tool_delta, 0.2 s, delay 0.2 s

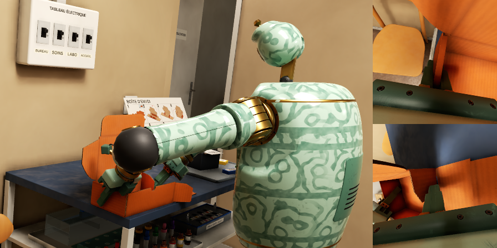R -59 406 1379, -60 74 -30, 43 61 66, 0. L -188 413 1200, -47 82 33, 59 1 81, 9. Base. Camera 1317, 2 14 99, 99 -12 0

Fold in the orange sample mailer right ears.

R513466536486513482500 L499499503501502500491 B500500500
